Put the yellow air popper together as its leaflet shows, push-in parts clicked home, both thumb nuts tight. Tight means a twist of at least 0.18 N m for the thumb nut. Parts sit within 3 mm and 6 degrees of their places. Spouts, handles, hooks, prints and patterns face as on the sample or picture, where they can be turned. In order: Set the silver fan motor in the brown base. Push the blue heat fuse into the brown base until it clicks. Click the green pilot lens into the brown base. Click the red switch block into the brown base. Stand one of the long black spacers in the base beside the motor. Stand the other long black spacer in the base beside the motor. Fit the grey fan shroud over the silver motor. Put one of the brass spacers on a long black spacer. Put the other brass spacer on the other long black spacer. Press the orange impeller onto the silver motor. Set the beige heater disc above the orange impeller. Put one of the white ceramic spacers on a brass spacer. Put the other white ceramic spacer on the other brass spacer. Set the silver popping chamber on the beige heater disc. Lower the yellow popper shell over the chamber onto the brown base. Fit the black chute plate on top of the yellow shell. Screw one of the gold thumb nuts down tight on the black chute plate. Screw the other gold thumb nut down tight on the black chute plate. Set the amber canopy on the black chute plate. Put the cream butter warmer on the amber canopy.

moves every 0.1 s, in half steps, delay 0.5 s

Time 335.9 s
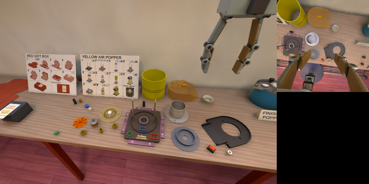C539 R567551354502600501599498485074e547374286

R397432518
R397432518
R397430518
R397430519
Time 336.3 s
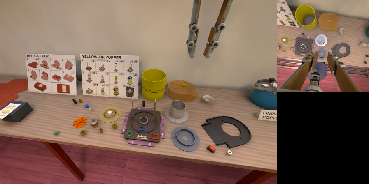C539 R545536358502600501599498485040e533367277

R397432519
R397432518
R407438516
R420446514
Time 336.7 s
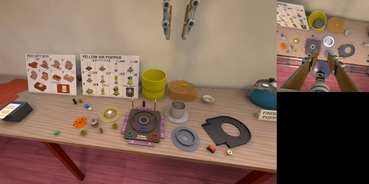C539 R523521361502600501599498485040e522363269

R441462512
R462476507
R481488506
hold
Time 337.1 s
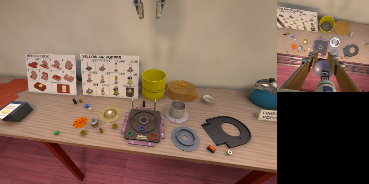C539 R505508364502600501599498485040e514361264

hold
R502500501499500502500
hold
R500500500
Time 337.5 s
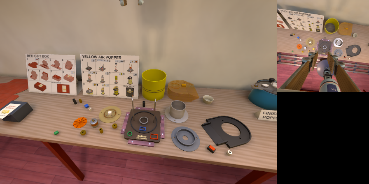C539 R496502366501600500599499485040e511361263

hold
R500504500
R500512500e500512500
R500524500e500524500
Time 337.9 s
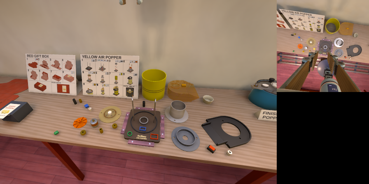C539 R496502366500600500599500485040e512361264

R500534500e501536498
R500542500e500542500
R500552500e500546504
R500552500e500544504
R500546500e500542500
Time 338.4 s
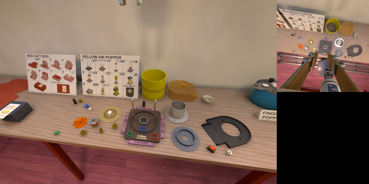C539 R496504366500600500599500485040e512364264

R500540500e501542498
R500540500e501542498
R500542500e500542500
R500544500e500542500
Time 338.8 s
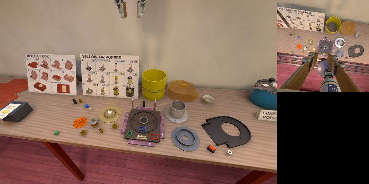C539 R495514366500600500599500485040e512373265

R500544500e500542500
R500540500e501542498
R500542500e501542498
R500542500e500542500
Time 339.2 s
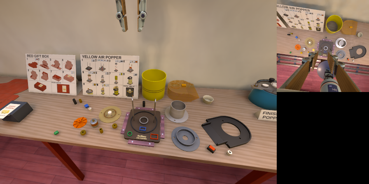C539 R496523366500600500599500485040e512382264

R500540500e500540500
R500538500e501540498
R500540500e501542498
R500544500e500544500
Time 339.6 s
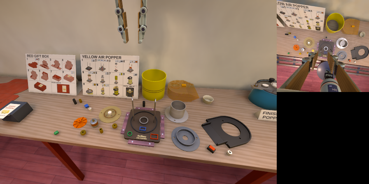C539 R496532366500600500599500485040e512391264

R500540500e501542498
R500532500e501540494
R500518500e501528494
hold
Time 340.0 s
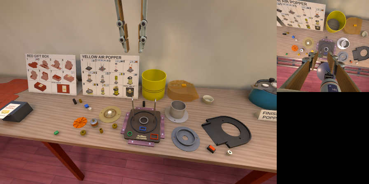C539 R496541366500600500599500485040e512400264

R500500500
hold
hold
hold
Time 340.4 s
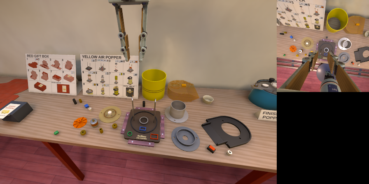C539 R496549366500600500599500485040e512408264

R496486500
R486480497500500500516
R458510493
R432556491
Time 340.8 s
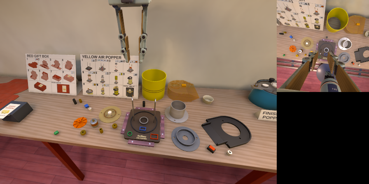C539 R496549366500600500599500485040e512408264

R420586489
R420592484
R420594484
R422596485
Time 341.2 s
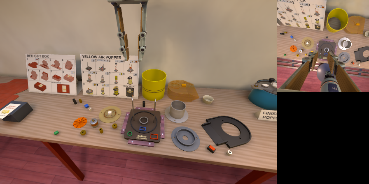C539 R493546366500600500599500485040e510408263

R421594482
R422596481
R423596479
R424596477
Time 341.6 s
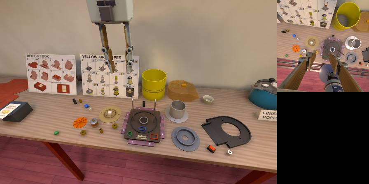C539 R477564363501600500599499485056e501413271

R425596475
R426592476
R439584479
R455570483
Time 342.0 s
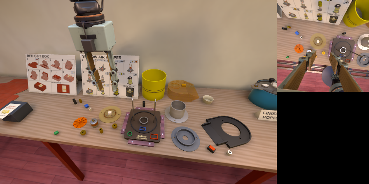C539 R458587359502600500599498485056e489420281

R473552490
R488534496
R496516498
hold
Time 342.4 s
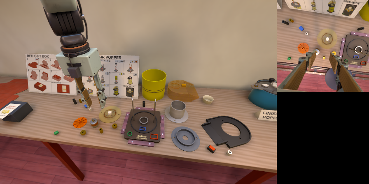C539 R444604355502600500599498485056e476429290

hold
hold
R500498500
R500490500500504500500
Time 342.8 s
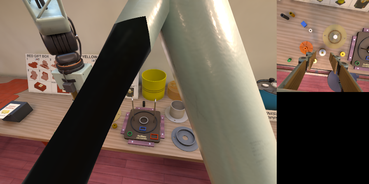C539 R439614353501600500599499485056e471433293

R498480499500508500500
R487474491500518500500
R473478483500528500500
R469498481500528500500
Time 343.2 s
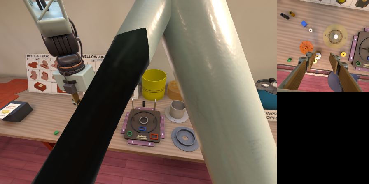C539 R439614353500600500599500485056e472433293

R475520484500524500500
R485528490500516500500
R494520494499508502500
R498510499
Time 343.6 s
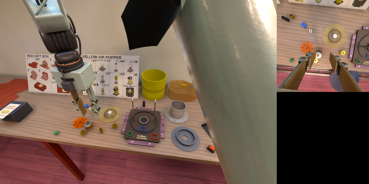C539 R437610351500600500597500475056e472430290

hold
R500500500500500500500
hold
hold
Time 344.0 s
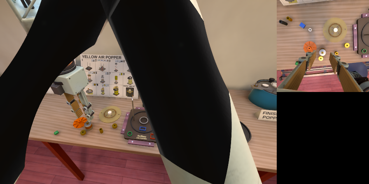C539 R433614348500600500592500460056e468432290

hold
R500510500
R500522500
R500540500
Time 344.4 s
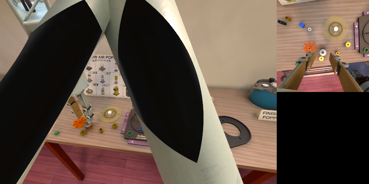C539 R433614348500600500592500460056e468433291

R500548500
R499544502
R500534500
R500522500
R500516500500500500460
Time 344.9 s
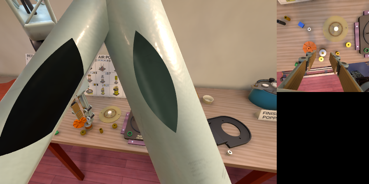C539 R433617349500600500592500460056e466435294

R500508500500500500460
R500502500500500500460
R500500500500500500460
R500500500500500500460
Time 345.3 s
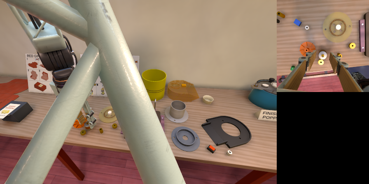C539 R433626349500600500592500460056e463440298

hold
hold
hold
R500498500
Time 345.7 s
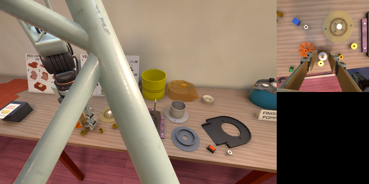C539 R433628349500600500592500460035e463441299

R500484500
R507464499
R533438502500504500500
R561420505500506500500
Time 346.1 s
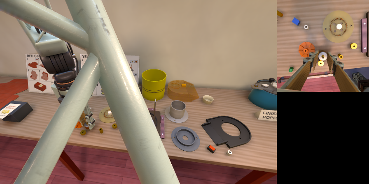C539 R433628349500600500592500460035e463441299

R580414507500510500500
R591420508498514499500
R597424509499516497500
R600424508497516496500
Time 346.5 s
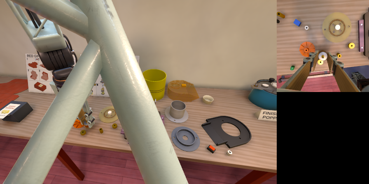C539 R437618349500600500591500458035e467436295

R598424507499516497500
R599424510499516497500
R598422507498516495500
R600424508498516495500
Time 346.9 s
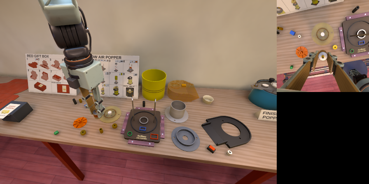C539 R454603350498600501587502451035e484424286

R600426508498518495500
R602438509499518497500
R599478510499516497500
R591528508498516495500
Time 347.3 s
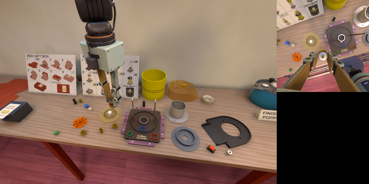C539 R475587352498600500581502441035e499415275

R558580506498516495500
R526610503500516496500
R506624501503516495500
R501620498502514496500
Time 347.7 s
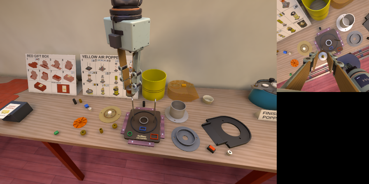C539 R499576354497600500572502430035e511410268

R498606499501510498500
R498588499500506500500
R498558499
R500536500
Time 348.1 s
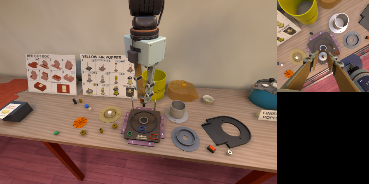C539 R504595354499600499564500423035e513418283

R501516498
hold
hold
hold
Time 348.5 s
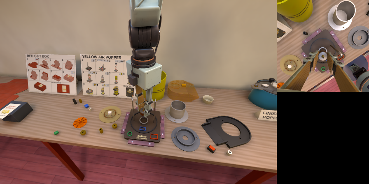C539 R504615354500600499560499420035e510427297

hold
R499508502
R499518502
R500522500
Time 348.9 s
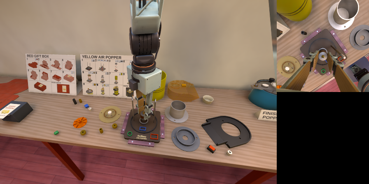C539 R504617354500600500560500420035e510428299

R500520500
R500516500
R500510500
R500502500
R500500500
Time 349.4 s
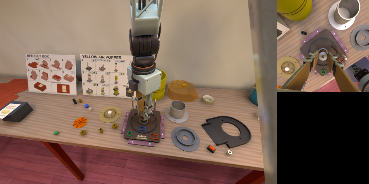C539 R504620354500600499560500420035e510430302

hold
hold
R500504500
R500508500
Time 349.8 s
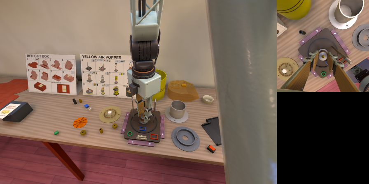C539 R504622354500600500560500420035e510431304

R500512500
R500510500
R500506500
hold
hold
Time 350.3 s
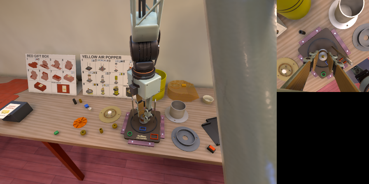C539 R504623354500600500560500420035e510432304

R500502500500502500510
hold
R500500500500500500500
hold
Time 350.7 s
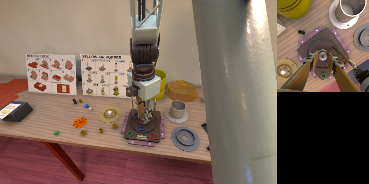C539 R504625355500600500560500420035e510433306

hold
hold
R500492500
R500474500
R500444500
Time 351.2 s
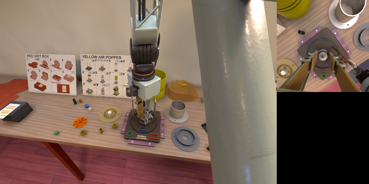C539 R504625355500600500559500420045e510433306

R500412500
R500390500
R500380500
R500378500
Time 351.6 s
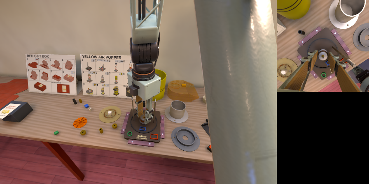C539 R504622354500600500559500420045e510431304

R500376500
R500388500
R500402500
R500434500
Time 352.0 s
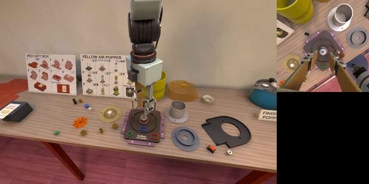C539 R504601355500600501559501420045e512419286

R500470500
hold
hold
hold
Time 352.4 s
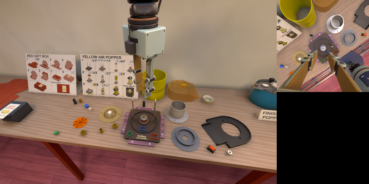C539 R504576354500600501559501420045e514410269

hold
B500497500
B500489500
R502498501 B500477500
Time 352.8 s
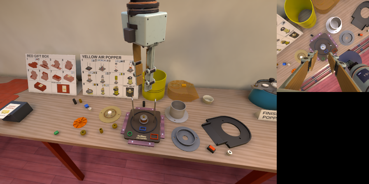C539 R504572354500600500559500420045e514409267

B500464500
B500453500
B500446500
B500441500
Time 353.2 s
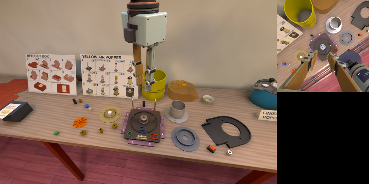C539 R507573354501600500559499420045e516409267

B500439500
B499440500
B499444500
R498500499 B500449500
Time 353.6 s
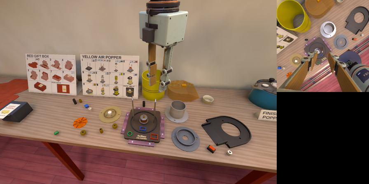C539 R524572352501600500559499420045e534409264

B500457500
B500468500
B500480500
B500492500
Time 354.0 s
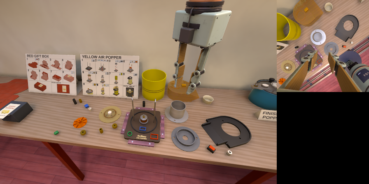C539 R552572347500600500559500420045e559409260

hold
hold
hold
hold
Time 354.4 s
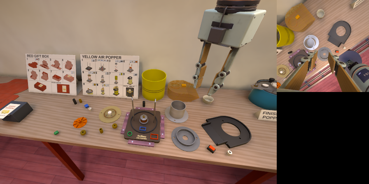C539 R564572345499600500559500420045e574409258

R497484501
R486472504500498500500
R451478515500490500500
R418498526500480500495
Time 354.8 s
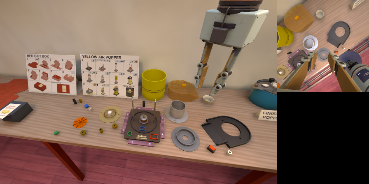C539 R564572345500600500559500420045e574409258

R404514530500464500500
R408522528500452500500
R414526529502446501500
R418528526501444503500
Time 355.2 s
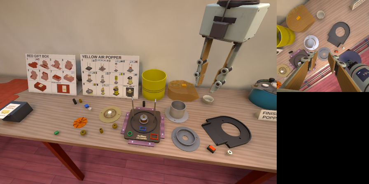C539 R557568348500600500563500423045e572409256

R419526524503444504500
R418526526503444504500
R419526524503444504500
R420526527503446504500
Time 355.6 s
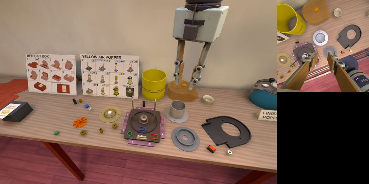C539 R540572353502600500583498445040e562413264

R419526524503446504500
R418526526503444504500
R418528526503444504500
R420526527503446504500
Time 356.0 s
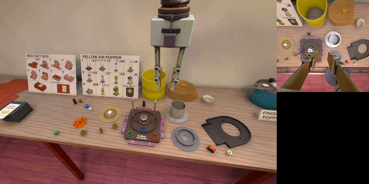C539 R521578359502600501599498488040e553419272

R418526526503446504500
R419526524503444504500
R419526524503444504500
R421526525503446504500
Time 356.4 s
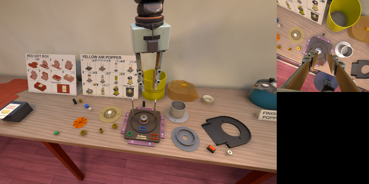C539 R503584364501600501596499529040e543425279

R420526527503446504500
R420526527503446504500
R418526526502446505500
R418528526502446505500
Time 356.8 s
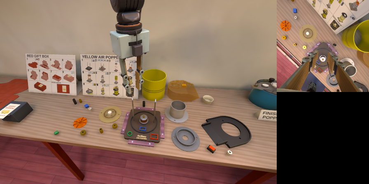C539 R488588369500600501580499560040e533433285

R419526524503446504500
R421526525503444504500
R420526527503444504500
R420528527502446505500
